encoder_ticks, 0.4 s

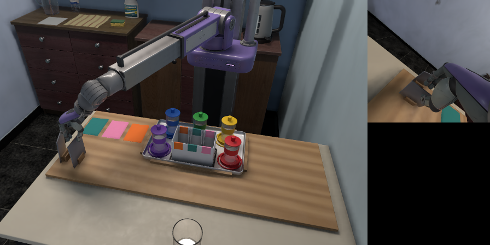R joints 18 87 309 -35 -74 73, 825 -354 967, 0 0 -100, 8 -100 0, 21, tips 15 30 122, 24 66 123, 6 66 123, -8 31 78, -18 32 70. Torso joints 704. Base. Camera 1499 256 1662, -77 -22 -60, -29 96 2
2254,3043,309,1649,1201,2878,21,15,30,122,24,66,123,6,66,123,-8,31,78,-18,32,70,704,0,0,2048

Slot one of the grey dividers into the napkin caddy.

2253,3031,311,1646,1206,2890,7,15,37,122,24,60,123,6,57,123,-8,31,78,-18,33,71,704,0,0,2048
